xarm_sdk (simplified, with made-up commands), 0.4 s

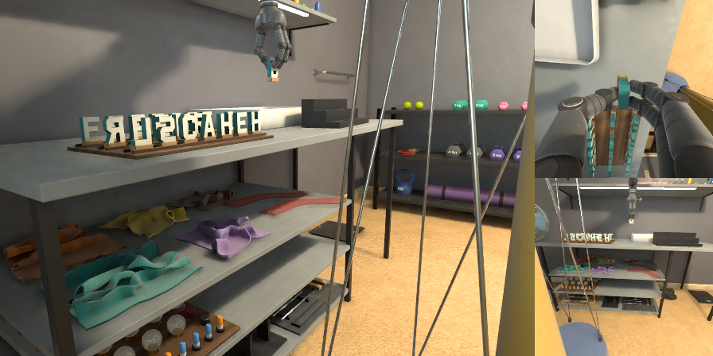R 702 -333 1037, -6 -1 -100, -99 -12 6, 10, tips 0 -16 176, 15 16 177, -15 15 178. Base. Camera -118 645 906, 64 -74 -21, -76 -65 -2
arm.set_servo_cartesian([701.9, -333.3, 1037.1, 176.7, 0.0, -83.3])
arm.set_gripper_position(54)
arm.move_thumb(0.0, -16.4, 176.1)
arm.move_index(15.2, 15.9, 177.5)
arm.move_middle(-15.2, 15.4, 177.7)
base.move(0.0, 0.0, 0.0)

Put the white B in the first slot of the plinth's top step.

arm.set_servo_cartesian([706.7, -461.1, 1039.1, 176.5, -0.6, -82.2])
arm.set_gripper_position(0)
arm.move_thumb(0.0, -5.3, 171.7)
arm.move_index(15.2, 8.5, 174.7)
arm.move_middle(-15.2, 7.2, 174.5)
base.move(0.0, 0.2, 0.0)
